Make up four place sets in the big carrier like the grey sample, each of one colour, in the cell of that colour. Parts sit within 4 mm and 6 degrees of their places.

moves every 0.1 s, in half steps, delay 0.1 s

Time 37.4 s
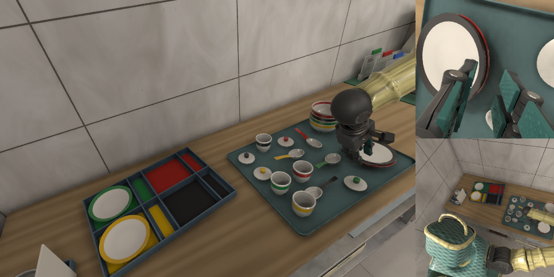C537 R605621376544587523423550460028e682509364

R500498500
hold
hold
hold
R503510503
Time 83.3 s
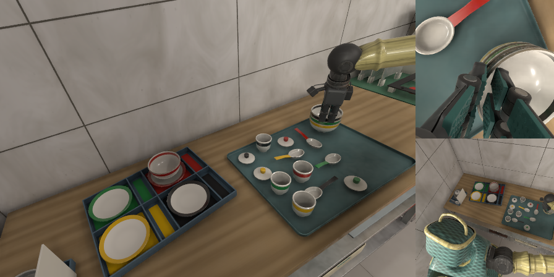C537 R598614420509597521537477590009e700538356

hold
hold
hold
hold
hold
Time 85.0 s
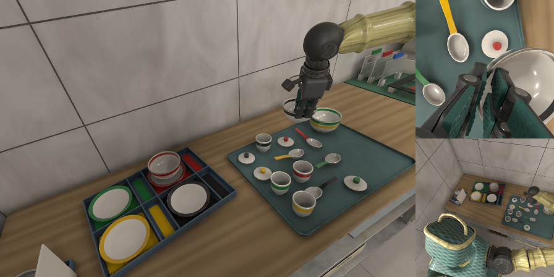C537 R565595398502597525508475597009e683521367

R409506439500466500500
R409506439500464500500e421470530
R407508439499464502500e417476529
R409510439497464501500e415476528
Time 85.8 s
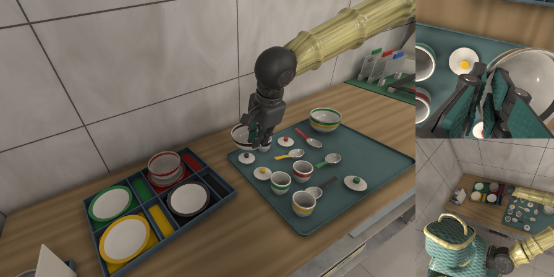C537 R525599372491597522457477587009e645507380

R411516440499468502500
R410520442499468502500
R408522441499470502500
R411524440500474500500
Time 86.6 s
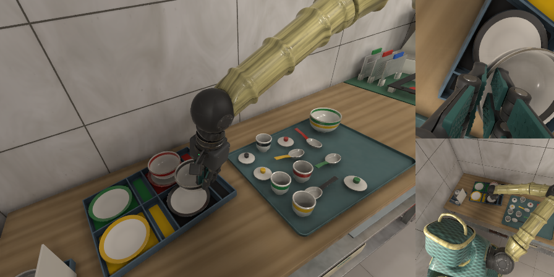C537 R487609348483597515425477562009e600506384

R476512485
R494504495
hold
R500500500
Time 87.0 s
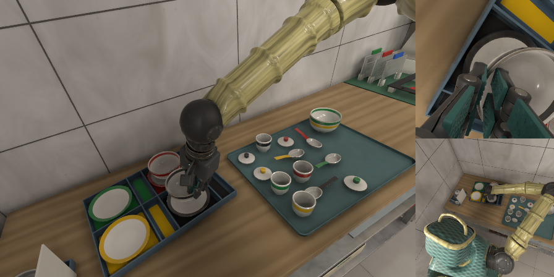C537 R482612345482597514423477559009e592508383

hold
hold
R499512502
R498526504
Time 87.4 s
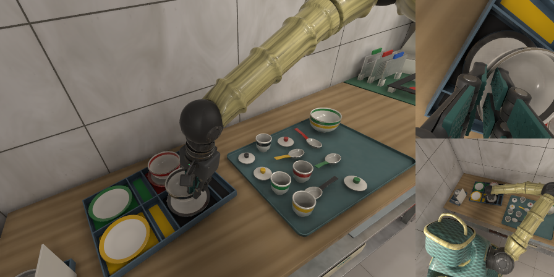C537 R482612345482597514423477559009e592508383

R499530502
R499524502501500503500
R500516500
R501510498
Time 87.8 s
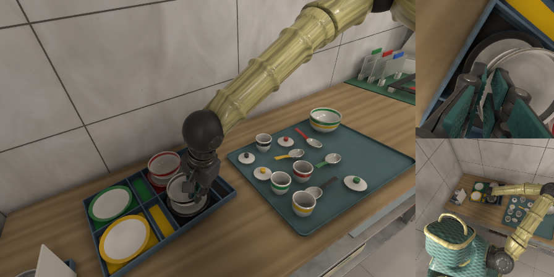C537 R482619345482597514423477559009e590511384

hold
R500502500500500500513
R500502500
hold
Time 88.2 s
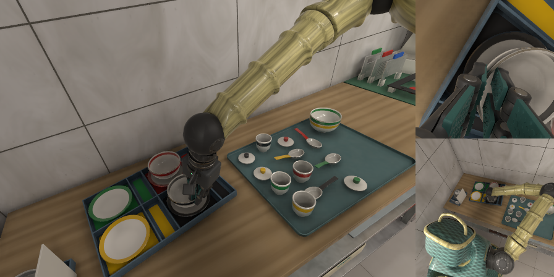C537 R482620345481597514423477559021e590512384

hold
hold
hold
R507480499501500498500
R519460502501502498500
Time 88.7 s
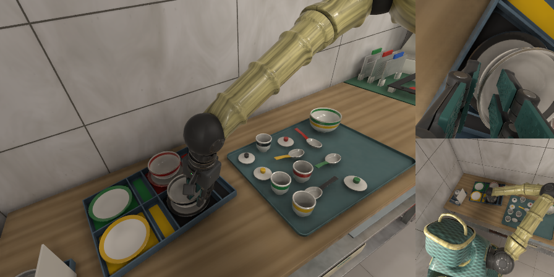C537 R482620345481597514423477559022e590512384

R544454520500510500500e558478502
R568460539500516500500e587486506
R583468555500522500500e601492506
R586474558500524500500
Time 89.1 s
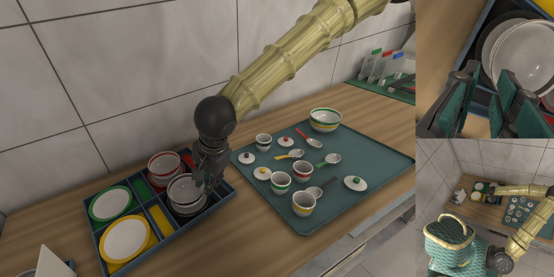C537 R491611350483597516427477564022e602507384

R588480557500526500500
R588482557501528498506
R591486556501530498500e603508491
R590488558501532498500e603514489
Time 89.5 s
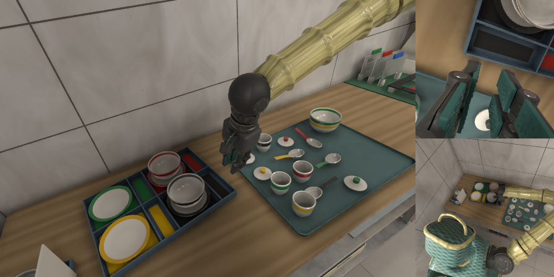C537 R511606362486597519441476577023e626506384

R592490559501534498500e597516484
R590490558501536498500
R592492559501538498500
R590494558500538500500
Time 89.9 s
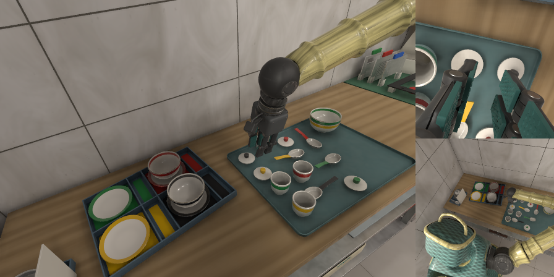C537 R531604375491597522463476590028e649510380

R589496560500538500500
R592496559501538498500e583534471
R592498559501536498500e582538469
R592500559501534498500e574538467
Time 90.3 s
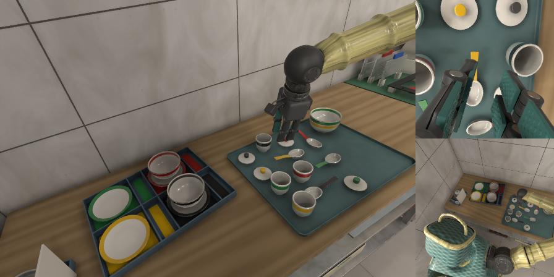C537 R554603389498597523493477597028e674519372

R592502559501534498500e568540467
R591504561501532498500e568542465
R591506561503530497500e564546465
R590510558503528497500e558542464
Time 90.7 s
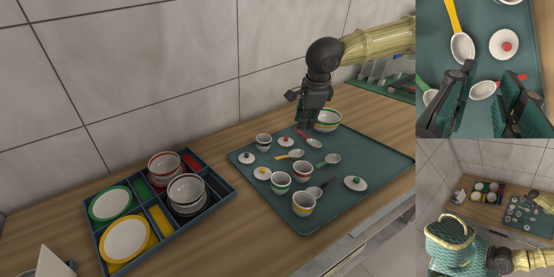C537 R572604401503597523514477596028e687526366

R589516555501526498500
R584518553501522498500
R566520543501518498500
R547520532501512498500
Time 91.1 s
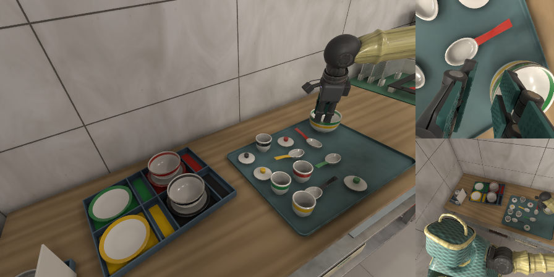C537 R592607413508597522533476592028e699536357

R523512517
hold
R499498497
hold
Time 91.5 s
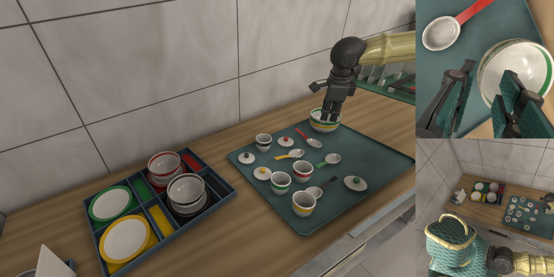C537 R598610417509597522537476590028e701539355

hold
hold
R498514504
R497524507502502501500
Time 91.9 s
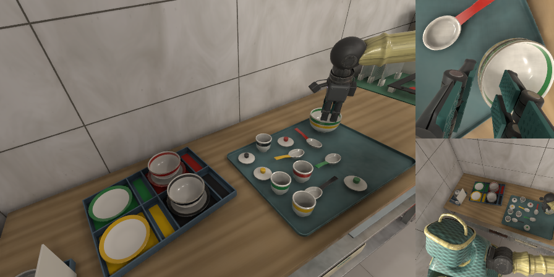C537 R598610417509597522537476590028e701539355

R497528507
R499526506
R502522505
R501516503
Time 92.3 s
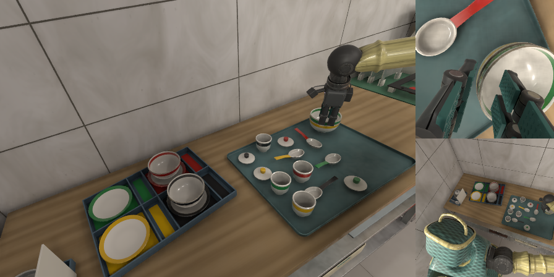C537 R598616419509597523538475589028e700538356

R499510502
R499506502
hold
hold
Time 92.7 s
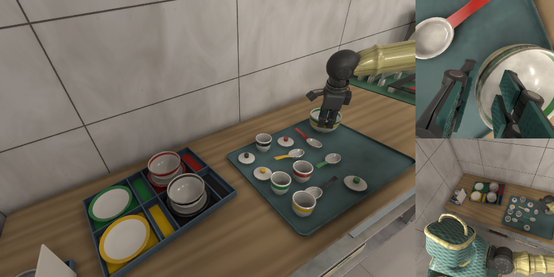C537 R598619420509597523538475589028e700539357

R499500497500500500472
hold
hold
R500498500
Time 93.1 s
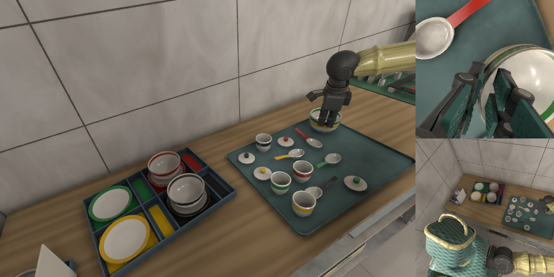C537 R598619420509597523538476589009e700539357

hold
R500494500
R498492499
R499490497
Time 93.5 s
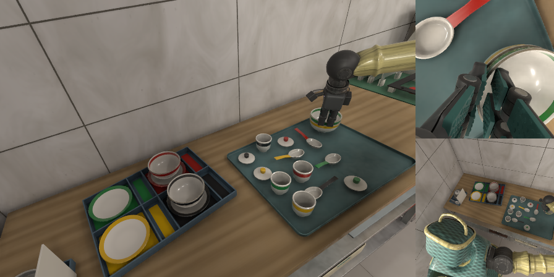C537 R599619420509597522538476589009e700539357

R499488497
hold
hold
R498496499
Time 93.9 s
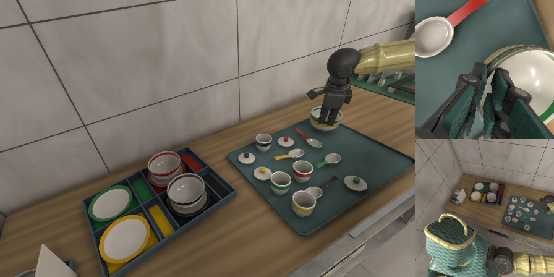C537 R599617420509597522538476589009e700539356

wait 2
R499496497
R499494497
R497494497
hold
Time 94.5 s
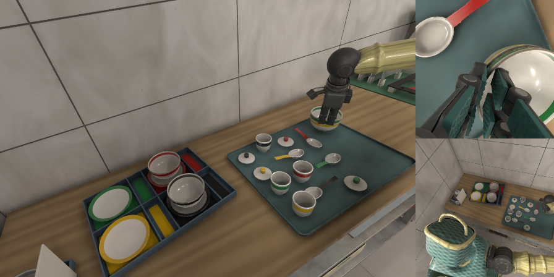C537 R598617420509597522538476589009e700539356

hold
hold
hold
hold
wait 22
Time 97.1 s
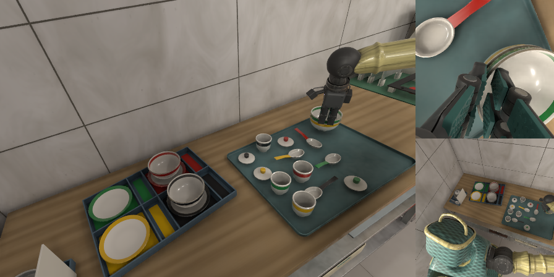C537 R598617420509597522538476589009e700538357

hold
hold
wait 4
R501476498
R499450497501498498500
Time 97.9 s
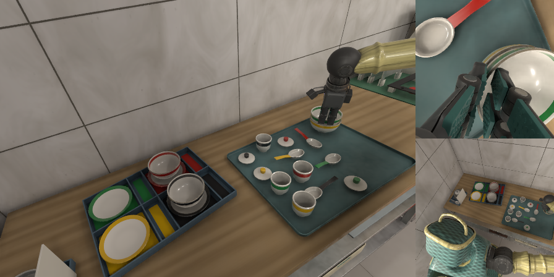C537 R598617420509597523538476589009e700538357

R488428492501496498500
R468420488501494498500
R438434477500488500500
R413452465500480500500
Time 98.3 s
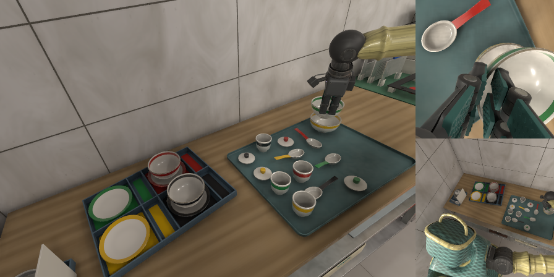C537 R596603418509597523536475590009e700536357

R400466459501476498500e440452541
R396474458500476500500e434452540
R396482458500474500500
R398482459499474502500
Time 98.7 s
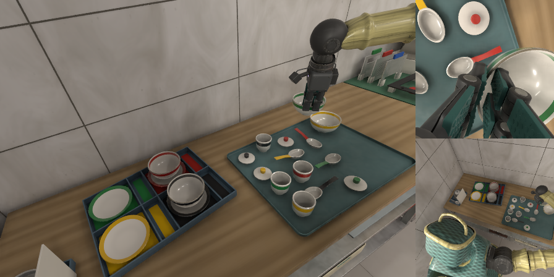C537 R575595410506597524520475595009e687524365

R398486459499472502500
R398488459500470500500
R396492458502468501500
R396494458501466503500e420472528
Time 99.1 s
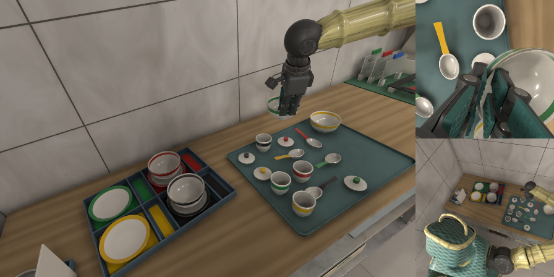C537 R553593402501597524499476597009e669513373

R396494458499466502500e418478527
R396496458499466502500
R396498458499464502500
R396498458500462500500
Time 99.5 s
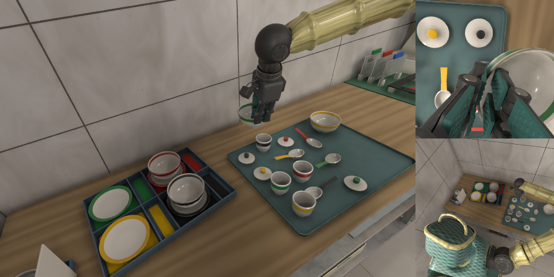C537 R530592393494597523474476594009e649506379

R398500459500462500500
R398502459501462503500e411498513
R397504460501462503500
R396506458499462502500
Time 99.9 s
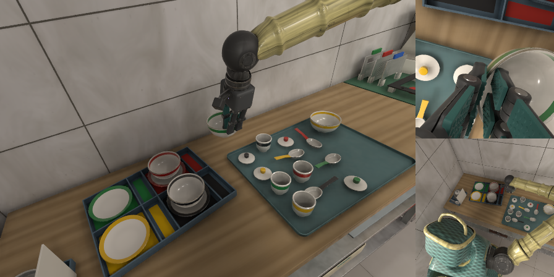C537 R507592384489597520449477583009e628503382

R396506458499464502500
R396508458501464503500
R398510459502464501500
R397510460500466500500
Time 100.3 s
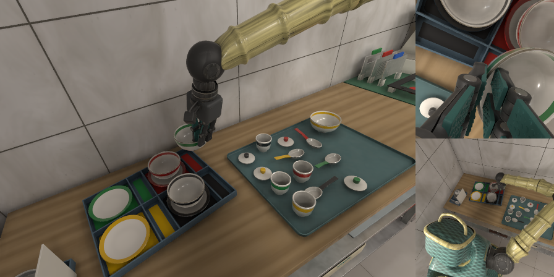C537 R484594374484597516427477565009e607503383

R397514460499468502500e408526496
R400516459501468503500
R402518460501470503500
R400520459499472502500
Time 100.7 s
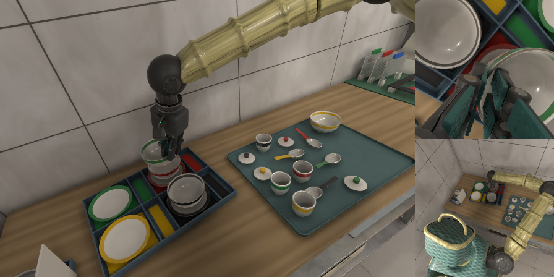C537 R462597366481598511413478545009e586507382

R399524461501474503500
R401532462501476503500
R405536462501476503500
R413540465501478503500
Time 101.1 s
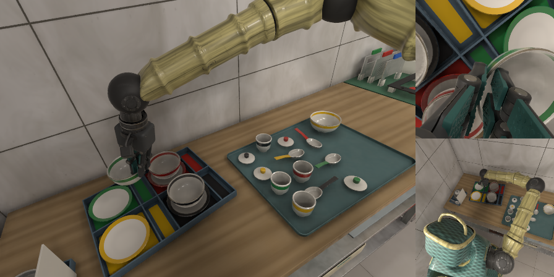C537 R439603357479598506406478526009e564513377

R431540473501482503500
R453534483501488503500
R476518494
hold
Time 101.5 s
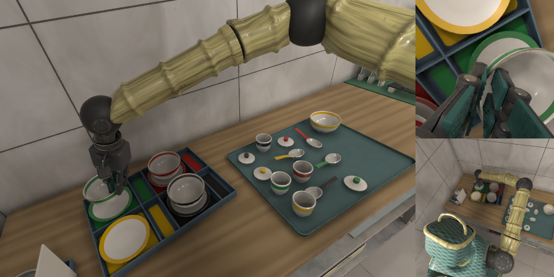C537 R424611351478598503403478513009e550522372

R502498501500500500500
R502498501500500500500
hold
hold
R499500502
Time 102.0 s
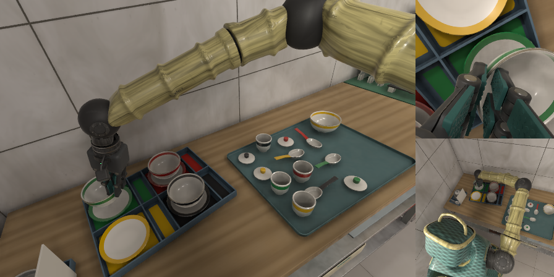C537 R423612351478597503403478513009e549522372

R501500503
hold
hold
hold
R499514502499500502500
